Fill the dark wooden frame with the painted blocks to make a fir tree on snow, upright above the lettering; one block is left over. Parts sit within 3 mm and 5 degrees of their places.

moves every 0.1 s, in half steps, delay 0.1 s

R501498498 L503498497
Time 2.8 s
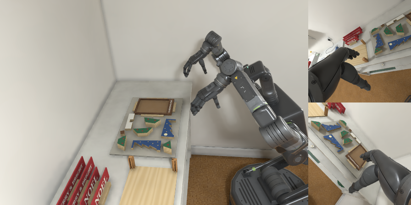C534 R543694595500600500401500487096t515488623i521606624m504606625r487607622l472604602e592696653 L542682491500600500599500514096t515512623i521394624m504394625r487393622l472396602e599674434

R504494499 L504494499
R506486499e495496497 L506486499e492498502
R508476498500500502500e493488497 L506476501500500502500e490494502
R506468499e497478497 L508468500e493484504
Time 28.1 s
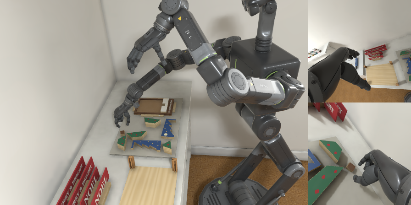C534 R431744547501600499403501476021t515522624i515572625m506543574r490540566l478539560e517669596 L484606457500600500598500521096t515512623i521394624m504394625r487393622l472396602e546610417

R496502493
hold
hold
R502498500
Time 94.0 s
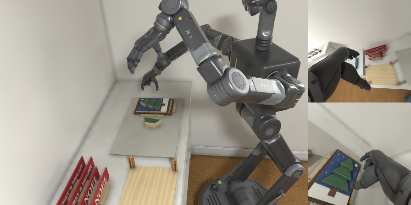C534 R472724612500600501401500517053t515500625i515594626m507543574r490540566l478539559e563652642 L485606457500600500598500521096t515512623i521394624m504394625r487393622l472396602e546610417

done
